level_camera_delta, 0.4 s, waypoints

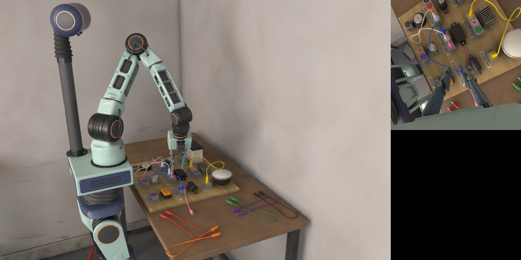R -91 719 1498, -11 93 36, 98 4 19, 28. Base. Camera 873, 0 35 94, 100 1 0

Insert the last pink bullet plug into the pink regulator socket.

R532497419448494486500 B500500500
